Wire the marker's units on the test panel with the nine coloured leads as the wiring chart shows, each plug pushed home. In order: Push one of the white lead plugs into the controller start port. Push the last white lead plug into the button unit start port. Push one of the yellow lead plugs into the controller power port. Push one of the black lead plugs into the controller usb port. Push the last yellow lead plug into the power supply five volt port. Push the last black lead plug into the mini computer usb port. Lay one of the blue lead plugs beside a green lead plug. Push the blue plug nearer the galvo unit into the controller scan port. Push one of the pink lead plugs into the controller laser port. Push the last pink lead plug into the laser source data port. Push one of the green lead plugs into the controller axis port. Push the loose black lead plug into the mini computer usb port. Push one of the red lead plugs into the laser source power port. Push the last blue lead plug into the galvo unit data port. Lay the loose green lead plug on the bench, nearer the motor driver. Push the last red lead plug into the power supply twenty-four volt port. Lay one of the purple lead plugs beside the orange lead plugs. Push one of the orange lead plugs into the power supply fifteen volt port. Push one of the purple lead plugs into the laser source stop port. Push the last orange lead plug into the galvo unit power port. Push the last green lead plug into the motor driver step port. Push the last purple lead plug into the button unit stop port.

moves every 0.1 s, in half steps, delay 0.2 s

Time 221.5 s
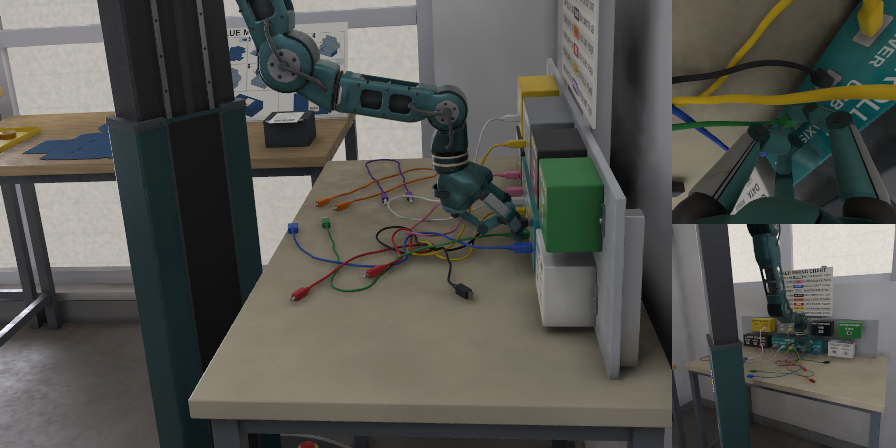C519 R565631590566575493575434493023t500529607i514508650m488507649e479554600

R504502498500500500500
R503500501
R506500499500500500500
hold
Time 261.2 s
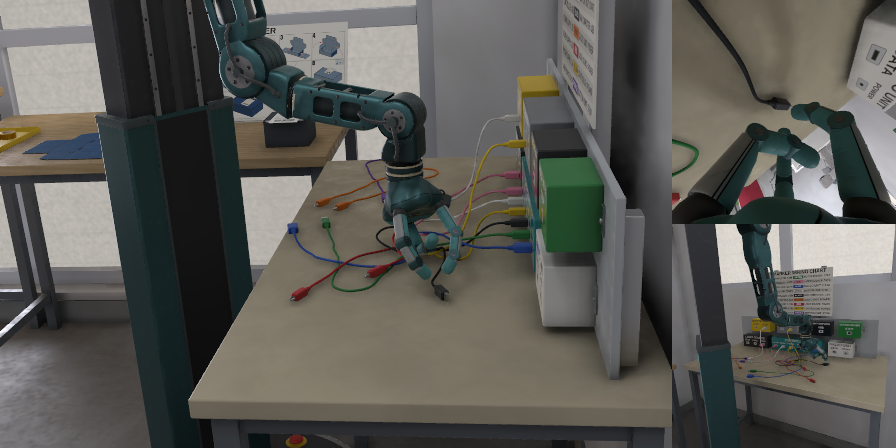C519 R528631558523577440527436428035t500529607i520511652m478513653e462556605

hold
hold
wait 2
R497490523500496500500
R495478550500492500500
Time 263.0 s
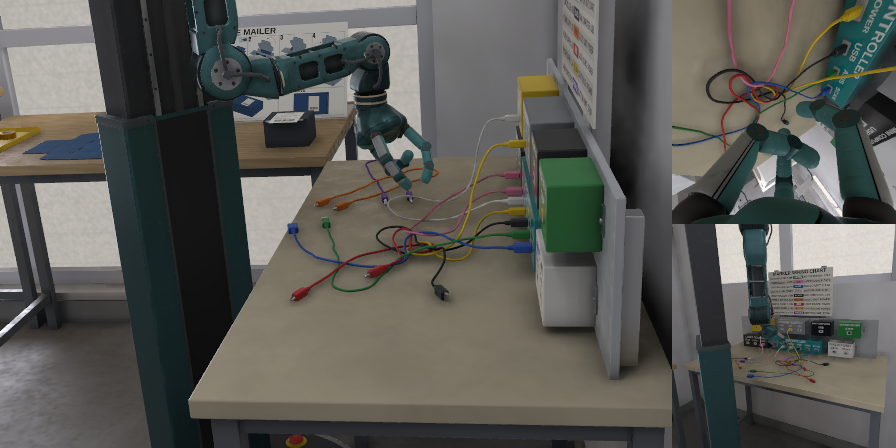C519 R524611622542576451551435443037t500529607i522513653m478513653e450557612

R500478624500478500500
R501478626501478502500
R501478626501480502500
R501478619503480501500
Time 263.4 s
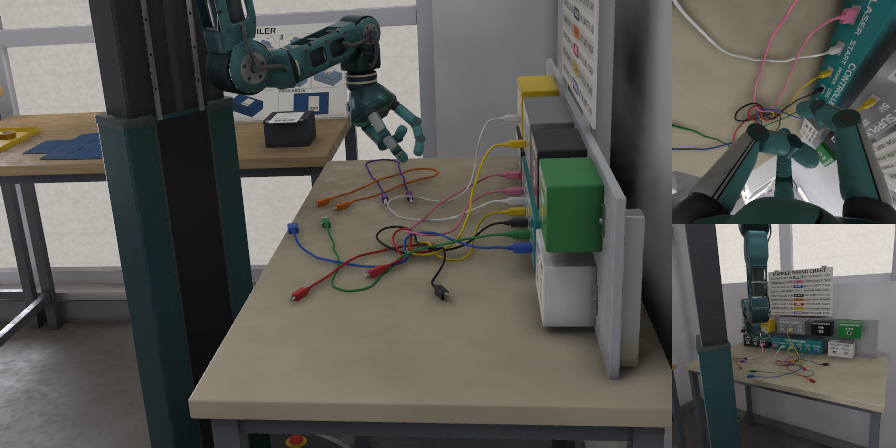C519 R524607648549576458559435451037t500529607i522513653m478513653e459556621

R499482596503484501500
R500486567503488501500
R501492532
hold
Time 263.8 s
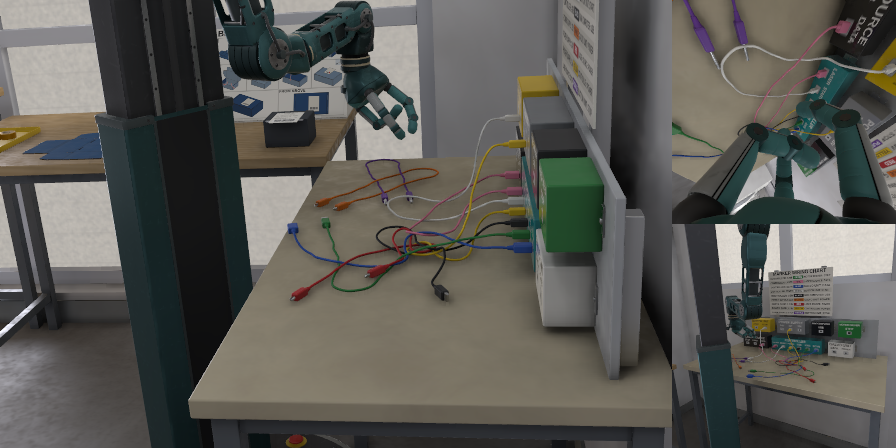C519 R524602671554577465564436459037t500529607i522513653m478513653e464553632

R499500498500500500500
hold
hold
B500500495
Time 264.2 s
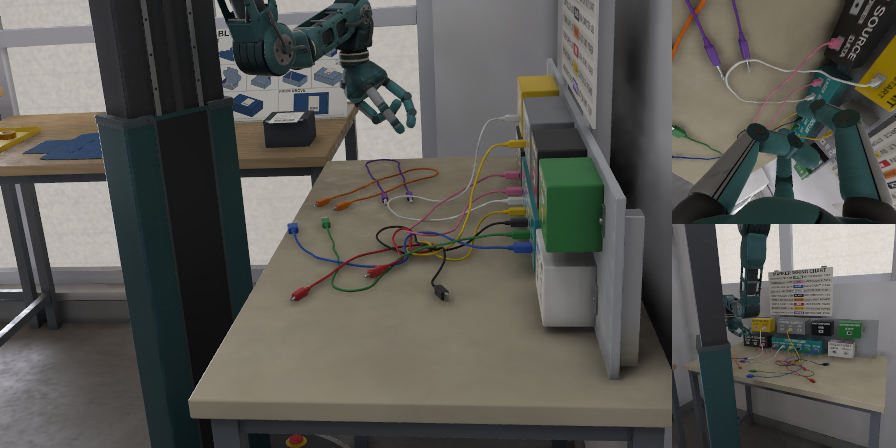C519 R524602673554577466565436459037t500529607i522513653m478513653e465553633

B499500485
R500500500 B498500473
B497500463
R499500498 B496500453
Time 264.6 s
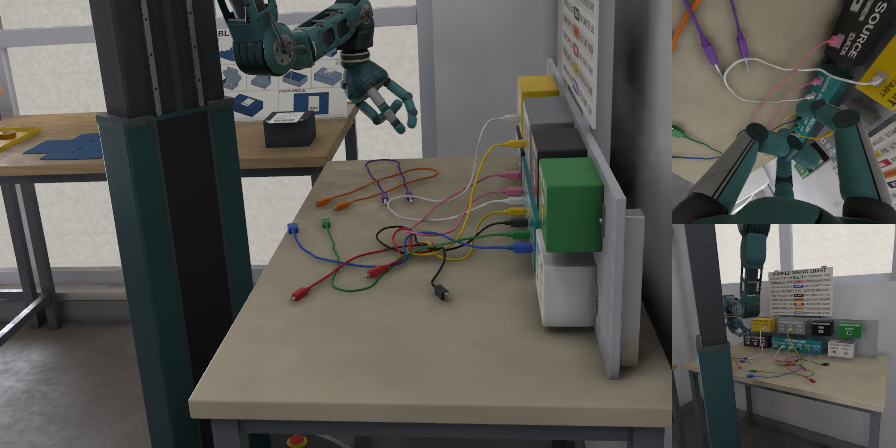C519 R525602671553577465564436458037t500529607i522513653m478513653e465553632

B495500444
B495500437
R502500499 B495500431
B495500425
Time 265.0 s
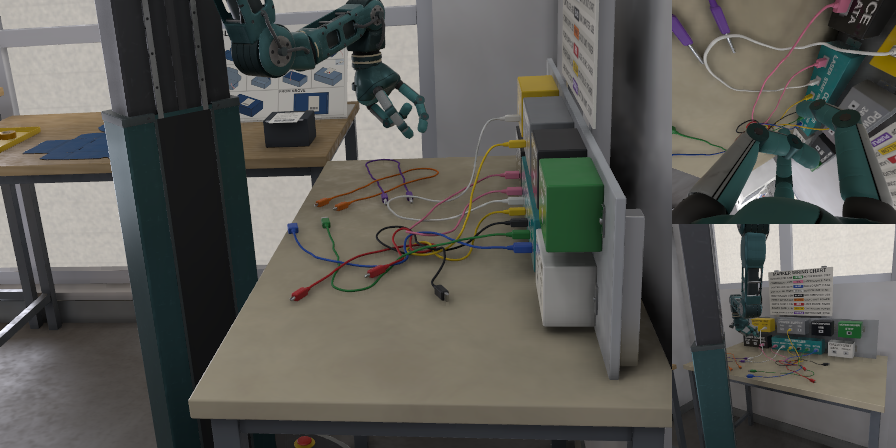C519 R530602659548577457557436449037t500529607i522513653m478513653e464553629

B494500421
B493501418
B493501417
B494501418
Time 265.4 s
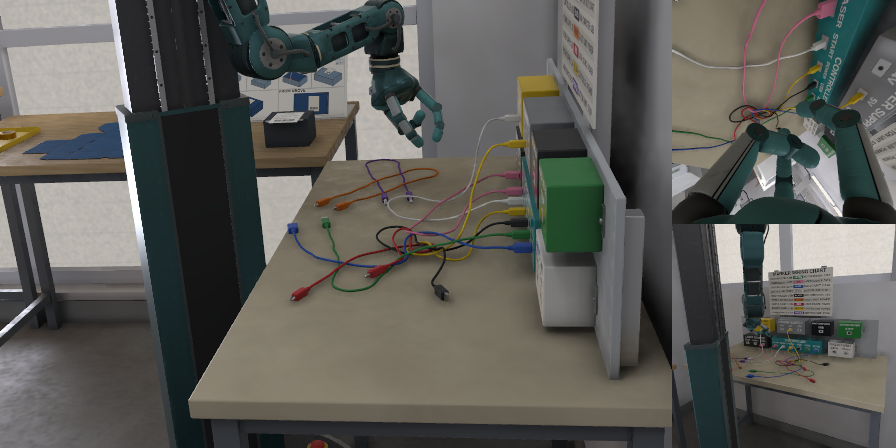C519 R533602639537577448545436438037t500529607i522513653m478513653e463553624

B494501421
B494500424
B494500428
B495500434
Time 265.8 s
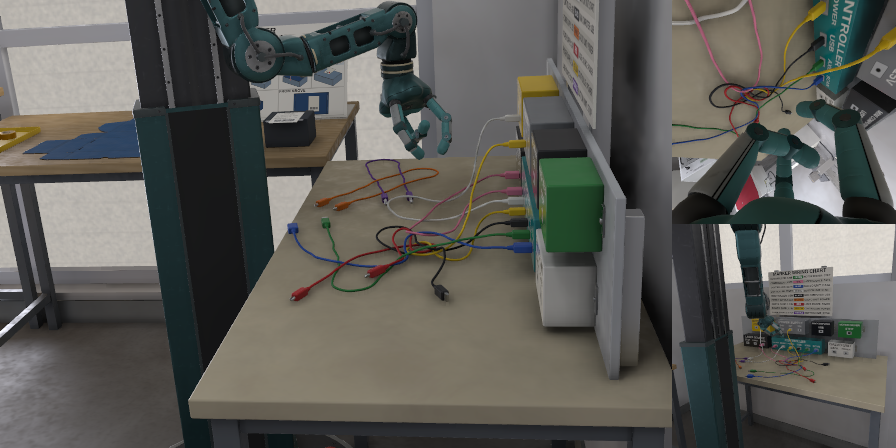C519 R532602618524577441529436429037t500529607i522513653m478513653e460553620

B496500442
B496500452
B497500461
R501500502 B498500471
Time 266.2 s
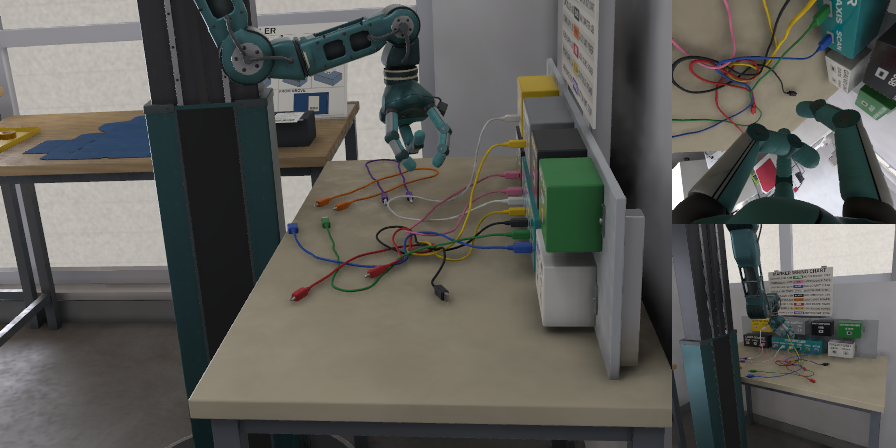C519 R528602601513577437515436425037t500529607i522513653m478513653e458553617

B499500482
hold
B507500503
B519500511
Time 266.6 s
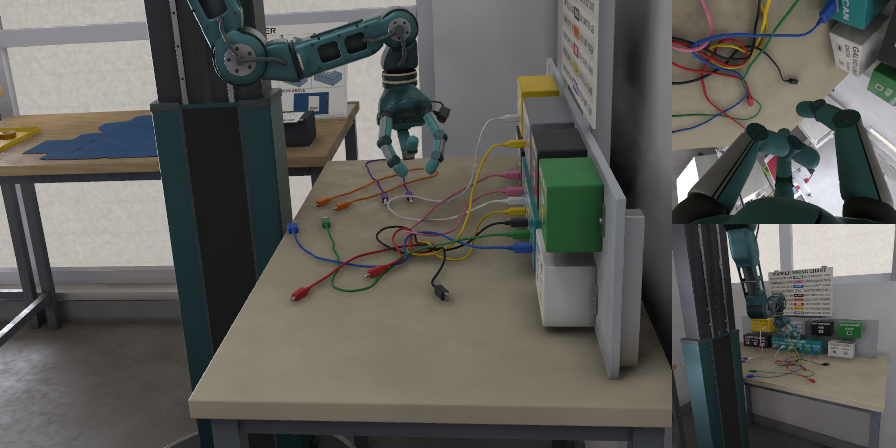C519 R525602595508577436510436424037t500529607i522513653m478513653e457553616

R499500498 B534501518
B546501525
B555502529
B561502532
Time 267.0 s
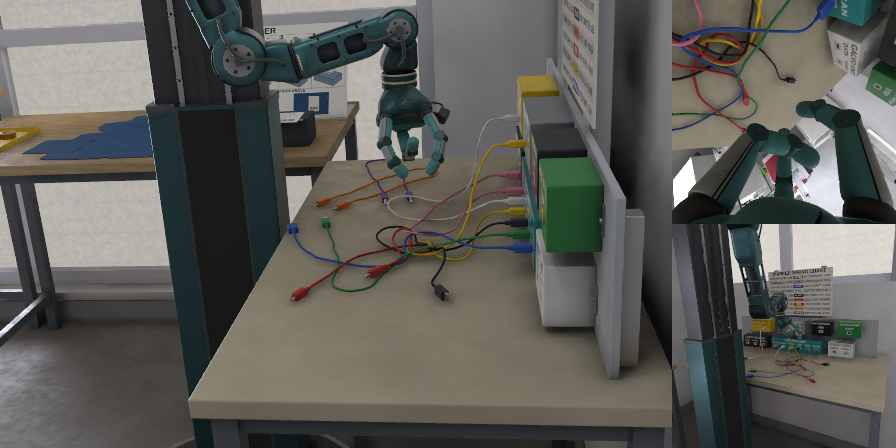C519 R525602590510576436512435425037t500529607i522513653m478513653e456553605

B564502533
B562502531
B556502529
B547501524
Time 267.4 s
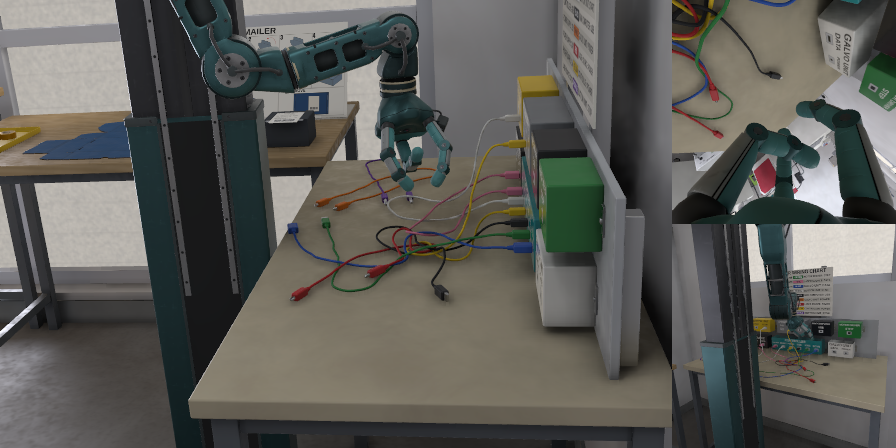C519 R526602572516577438519436426037t500529607i522513653m478513653e456553581

B536501518
B524501512
hold
hold
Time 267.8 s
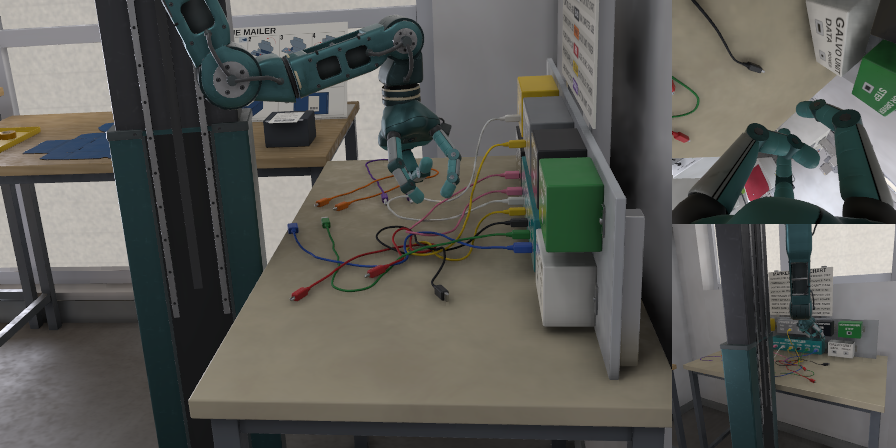C519 R528602560520577439524436427037t500529607i522513653m478513653e457553567

hold
hold
hold
hold
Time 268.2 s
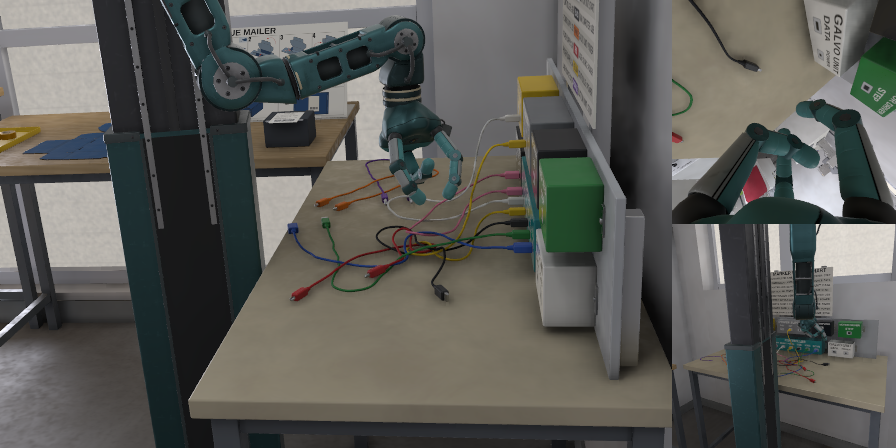C519 R528602560520577439524436427037t500529607i522513653m478513653e457553567

B500500500
R500510500e500510500
R499524503e500524500
R499540503e500538500
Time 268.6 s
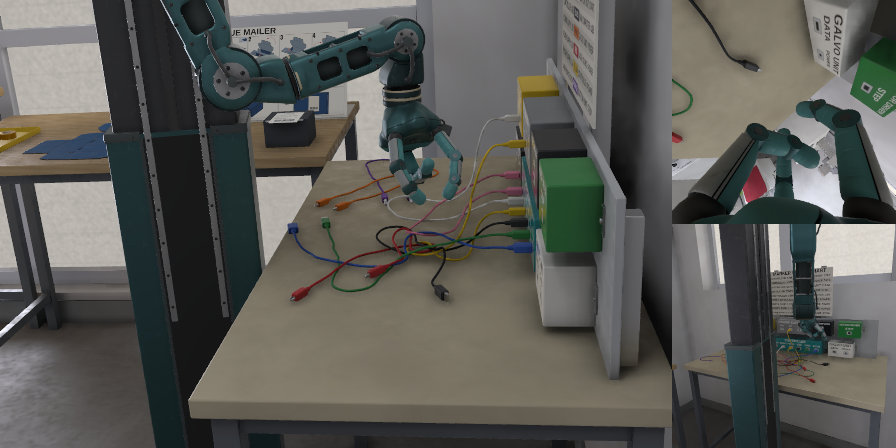C519 R528602559520577439524436427037t500529607i522513653m478513653e457553567

R500550500e500544500
R501554497e500546500
R499550498e500544500
R500542500e500542500
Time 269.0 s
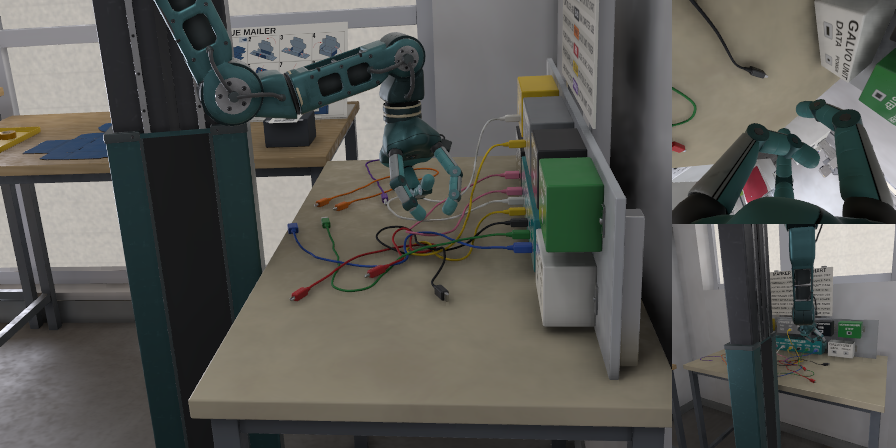C519 R528611560520577439524436427037t500529607i522513653m478513653e457562567

R499540503e500542500
R501540502e500542500
R500542500e500542500
R499534498e500542500
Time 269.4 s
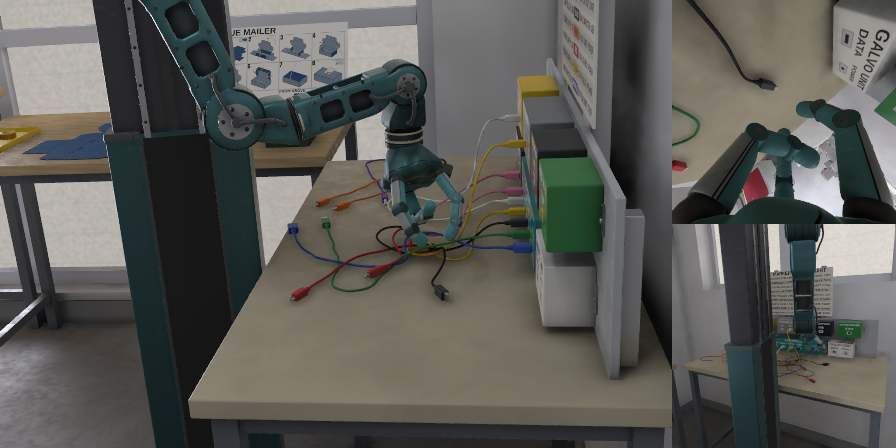C519 R528621560520577439524436427037t500529607i522513653m478513653e457571567

R499520498e500534500
hold
hold
hold
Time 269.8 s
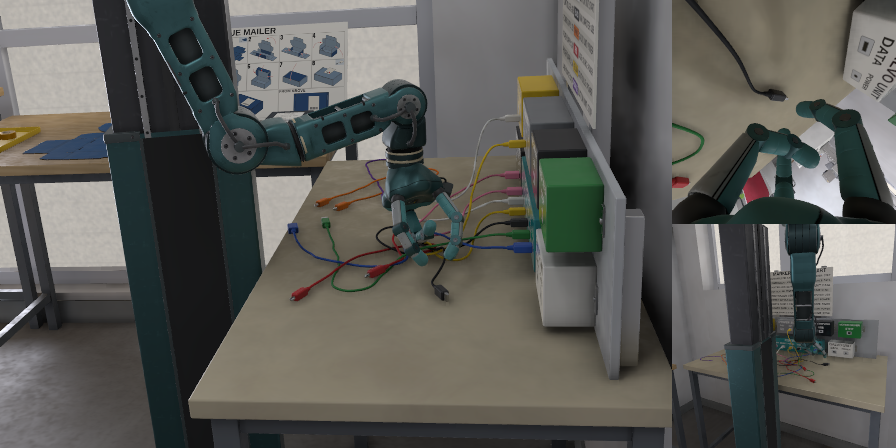C519 R528627560520577439524436427037t500529607i522513653m478513653e457578567

hold
R500502500
R501512497495500498500
R503524497490500498500
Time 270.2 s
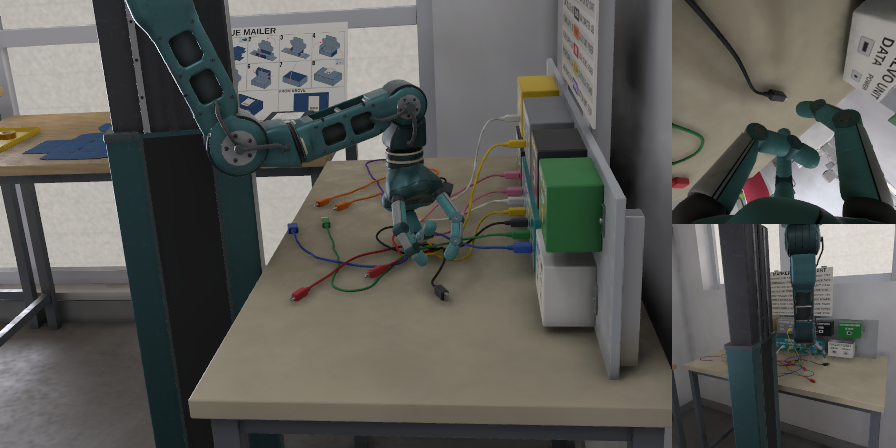C519 R528626560520577439524436427037t500529607i522513653m478513653e457578567

R504540494488500497500
R504550494487500495500
R503546497
R502534499497500497500
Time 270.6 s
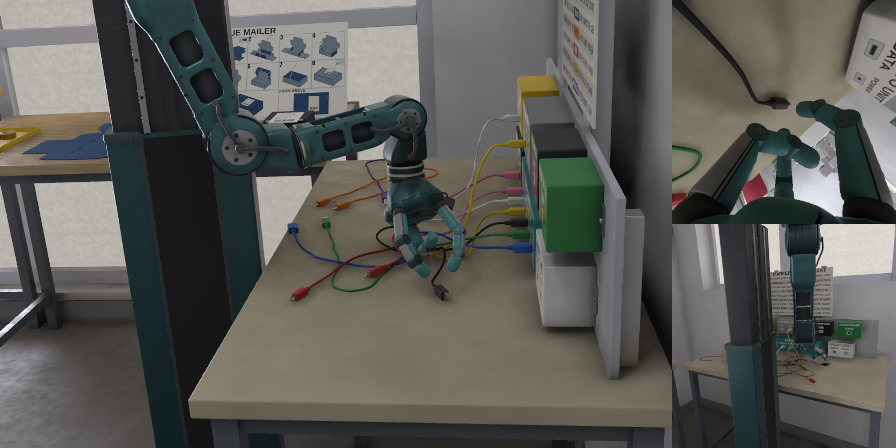C519 R529634558522571433522429433037t500529607i522513653m478513653e457578567

R500522500
R500512500
R500504500
hold
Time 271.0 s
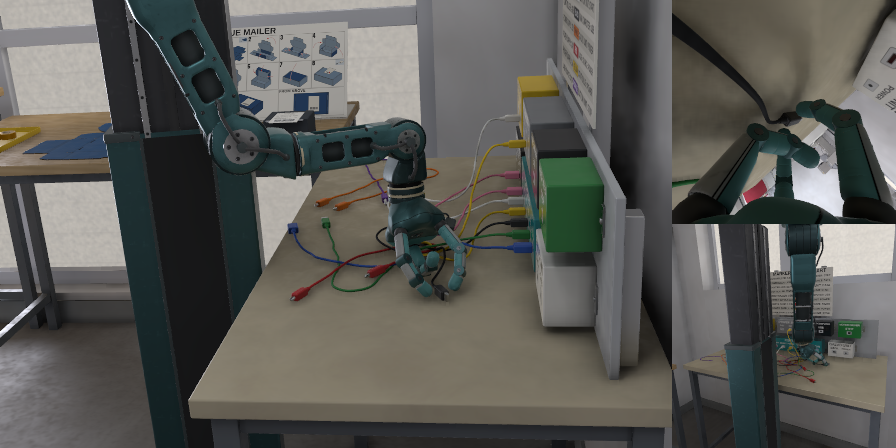C519 R529639558523569432521428434037t500529607i522513653m478513653e457577568

hold
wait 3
Ri489494500m511494500
Ri483490493m517490493
Ri482490492m518490492
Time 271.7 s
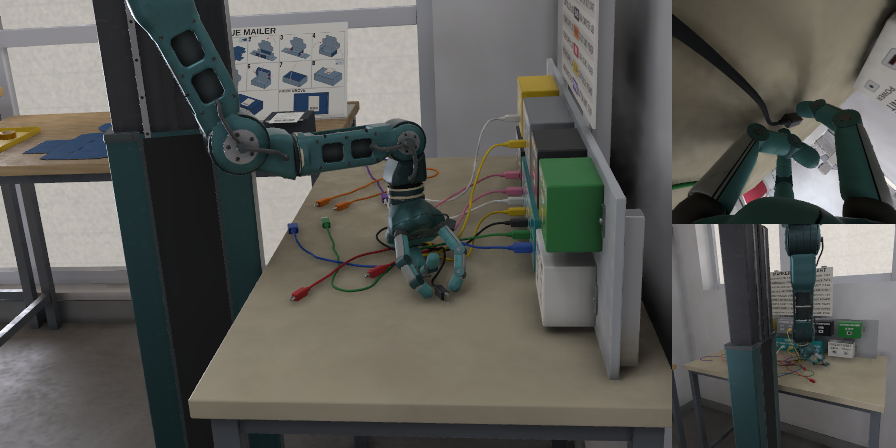C519 R529639558523570432521428434034t500529607i520512653m480512653e457577568

Ri482490489m519489488
Ri482490488m518490488
hold
hold
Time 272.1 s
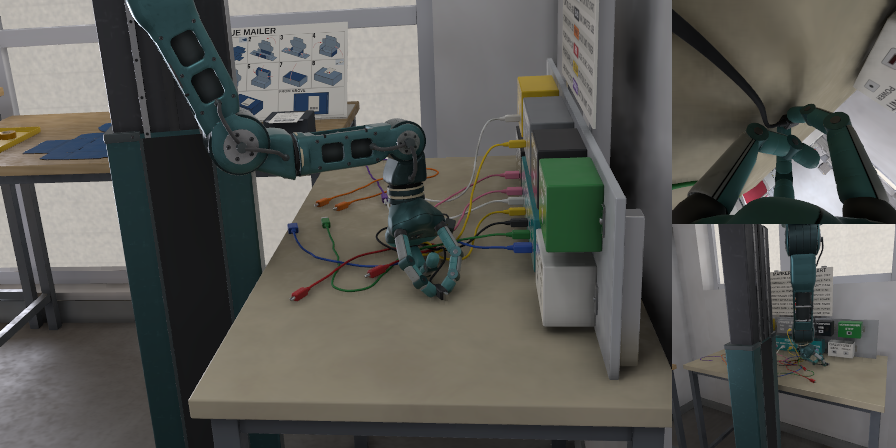C519 R529639558523569432521428434021t500529607i511507650m488507650e457577568

Rt500500499
Rt500500498
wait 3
R500480500
R500458500501500497500
R506442498508500477500
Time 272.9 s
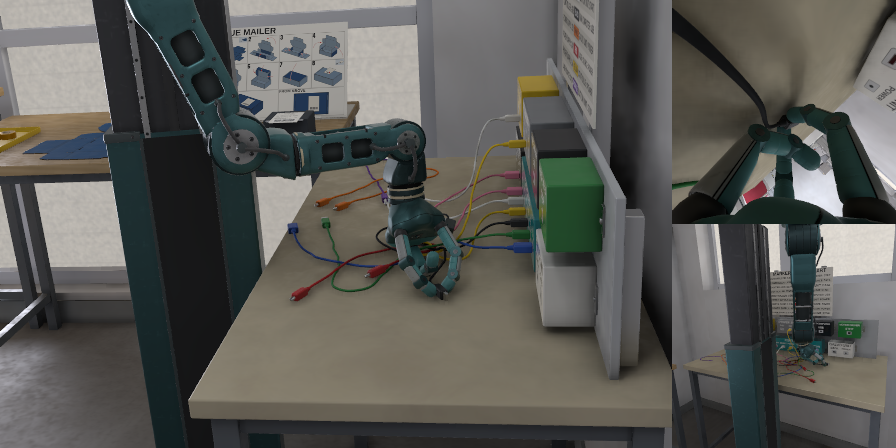C519 R529639558523569432522428434021t500529605i511507650m488507650e457578568

R506438493512498458500
R505440491516498445500
R508444492518498440500
R511448491520496439500
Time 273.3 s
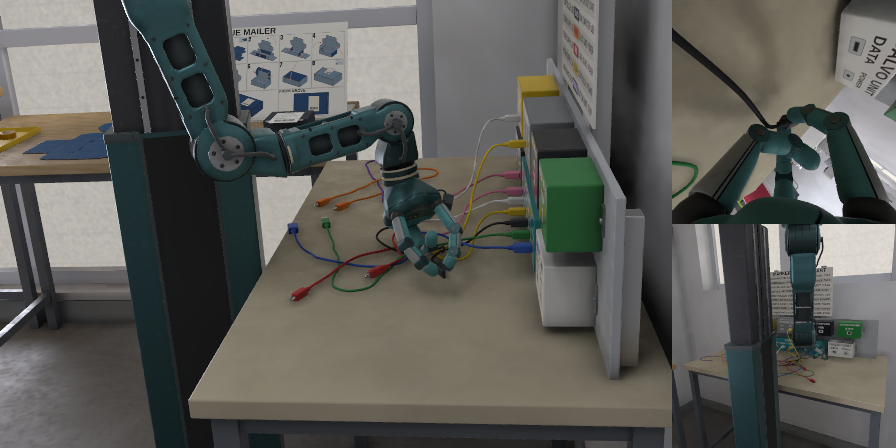C519 R531627558537568437508430429021t500529605i511507650m488507650e444581564

R514450492520494439500
R514452492520492439500
R514456492521490441500
R516458491520490444500
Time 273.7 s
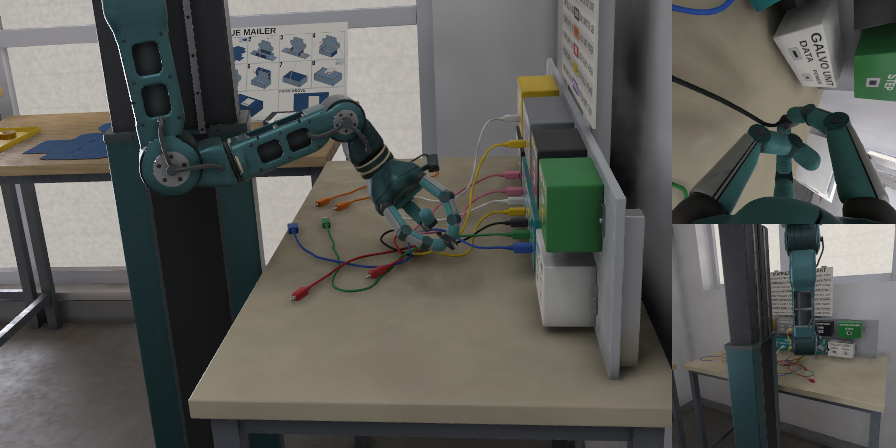C519 R534616557565555448483444419021t500529605i511507650m488507650e427582559

R516462491519490448500
R512468493518490455500
R509474492515492463500
R508478494513494470500
